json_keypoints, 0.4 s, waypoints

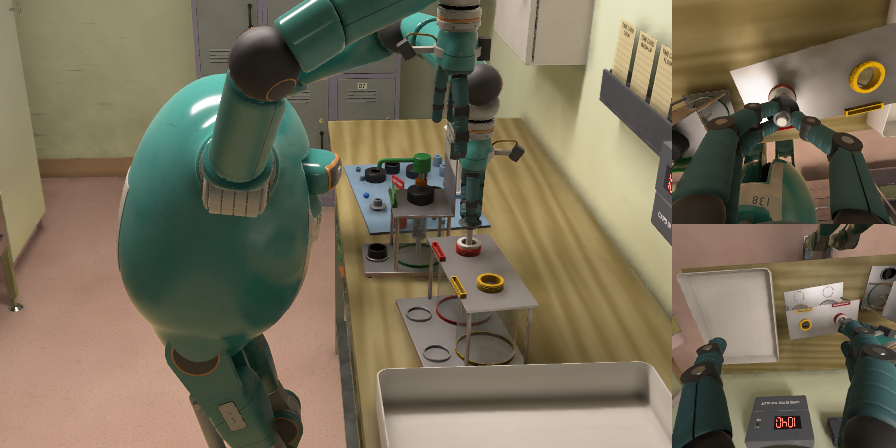R 342 -352 450, 0 0 -100, 0 100 0, 126, tips 0 -75 146, 12 74 147, -12 74 147. L 420 -146 219, 0 -1 -100, -20 -98 1, 10, tips 0 15 145, 12 -13 146, -12 -13 147. Base. Camera 128 -1537 868, 3 90 -43, 100 -4 0
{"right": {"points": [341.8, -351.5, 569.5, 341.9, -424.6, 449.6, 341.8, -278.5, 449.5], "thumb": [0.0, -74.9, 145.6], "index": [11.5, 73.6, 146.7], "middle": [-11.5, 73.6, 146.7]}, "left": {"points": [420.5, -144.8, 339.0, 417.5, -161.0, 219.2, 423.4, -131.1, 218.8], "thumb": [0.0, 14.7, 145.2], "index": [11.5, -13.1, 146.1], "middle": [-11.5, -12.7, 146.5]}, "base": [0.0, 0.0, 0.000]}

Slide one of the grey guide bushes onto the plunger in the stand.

{"right": {"points": [341.7, -351.5, 569.7, 341.7, -424.6, 449.8, 341.6, -278.5, 449.7]}, "left": {"points": [419.6, -144.1, 307.3, 417.7, -155.1, 187.4, 421.6, -135.5, 187.2], "thumb": [0.0, 9.4, 143.2], "index": [11.5, -9.6, 144.7], "middle": [-11.5, -8.0, 144.8]}, "base": [-0.1, 0.1, 0.000]}
